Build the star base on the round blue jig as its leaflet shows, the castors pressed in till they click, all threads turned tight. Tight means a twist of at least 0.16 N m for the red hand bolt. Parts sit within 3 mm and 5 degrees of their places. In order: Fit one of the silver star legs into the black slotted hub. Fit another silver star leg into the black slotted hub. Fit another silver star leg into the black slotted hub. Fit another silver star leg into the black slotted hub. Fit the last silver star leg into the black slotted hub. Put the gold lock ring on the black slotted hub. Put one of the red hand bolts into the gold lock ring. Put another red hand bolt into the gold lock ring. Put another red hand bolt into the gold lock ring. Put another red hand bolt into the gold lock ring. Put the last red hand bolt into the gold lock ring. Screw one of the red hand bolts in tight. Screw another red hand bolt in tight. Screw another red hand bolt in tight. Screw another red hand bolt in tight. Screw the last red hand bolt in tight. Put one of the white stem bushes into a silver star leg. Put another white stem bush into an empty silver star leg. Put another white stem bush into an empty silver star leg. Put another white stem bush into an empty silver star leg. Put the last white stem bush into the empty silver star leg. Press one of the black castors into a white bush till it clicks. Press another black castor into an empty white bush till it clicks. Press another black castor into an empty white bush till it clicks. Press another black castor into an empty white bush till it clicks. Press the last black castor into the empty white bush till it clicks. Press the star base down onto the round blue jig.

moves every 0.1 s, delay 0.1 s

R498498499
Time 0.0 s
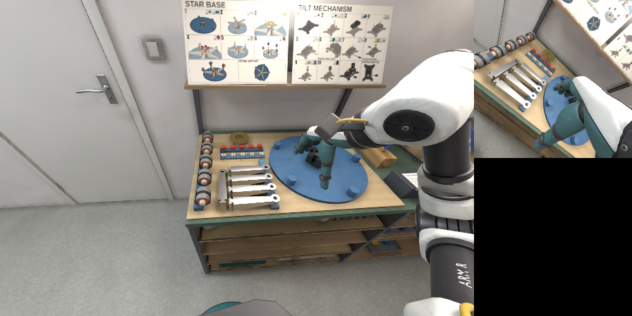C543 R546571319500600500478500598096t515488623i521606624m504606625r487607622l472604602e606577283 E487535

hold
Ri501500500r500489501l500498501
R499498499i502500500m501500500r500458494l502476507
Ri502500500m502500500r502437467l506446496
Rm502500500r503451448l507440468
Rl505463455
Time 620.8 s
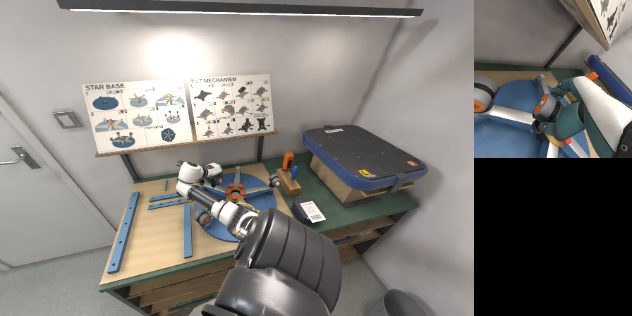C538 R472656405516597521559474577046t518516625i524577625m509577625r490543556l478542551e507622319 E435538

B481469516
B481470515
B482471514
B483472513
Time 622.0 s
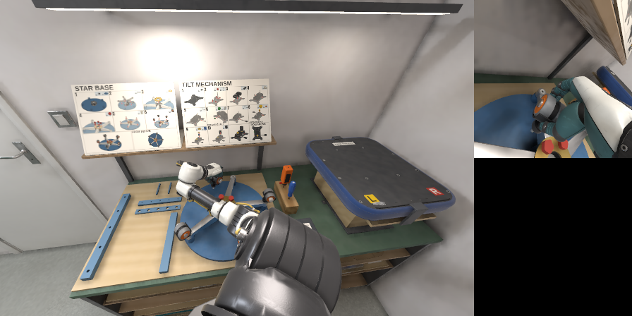C538 R472656405516597521559474577046t518516625i524577625m509577625r490543556l478542551e507622318 E435538

B492487506
B493489505
B494491505
B495492504
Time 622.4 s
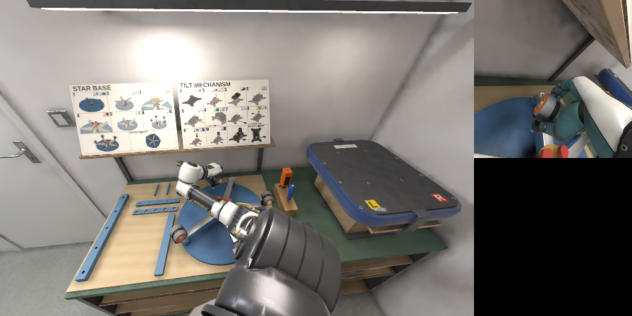C538 R472656405515597520559474577046t518516625i524577625m509577625r490543556l478542551e507622318 E435538

B496494503
B498496502
B499498501
hold
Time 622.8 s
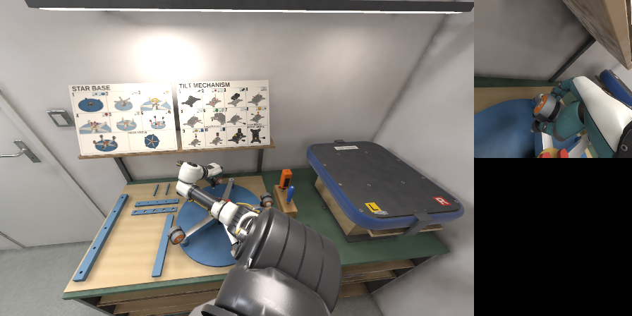C538 R472656405515597520559474577046t518516625i524577625m509577625r490543556l478542551e507622318 E435538

hold
hold
hold
R505499505500497500500
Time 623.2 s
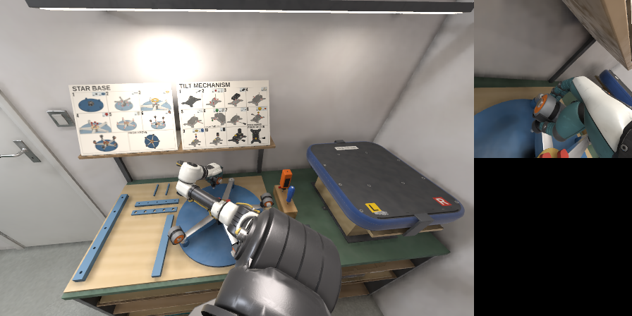C538 R472656405516597521559474577046t518516625i524577625m509577625r490543556l478542551e508622318 E435538

R511500512500494500500
R519501521500490500500
R524502528500486500500
R528502532500484500500t505559469i498469491m496469488
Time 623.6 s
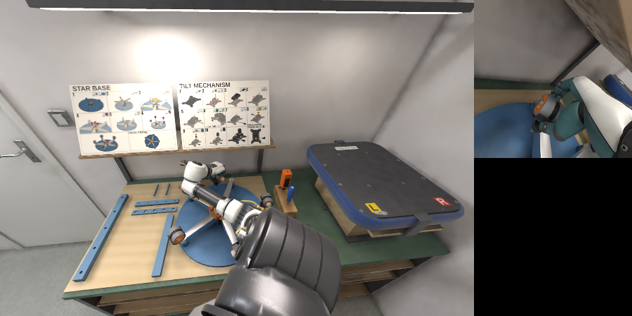C538 R476657410514597521553474581046t518516625i524577625m509577625r490543556l478542551e513621321 E435538

R529503533501483500500
R528503533501484500500
R526505531500485500500i495471492
R519506522500489501500
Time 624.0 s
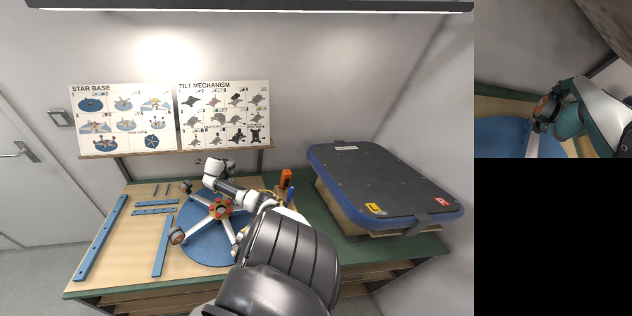C538 R487659424509597524533474591046t516516624i527577625m507578625r490543556l478542551e527614327 E435538

R512508513501493501500
R505505504501497500500i496469491
hold
R499498499
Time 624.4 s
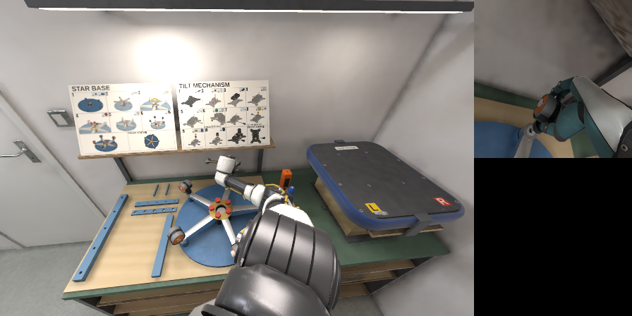C538 R493663431506597525522474594046t516517624i525577625m506578625r490543556l478542551e530611328 E435538

hold
hold
R500498498501499500500
R500499498502498499500
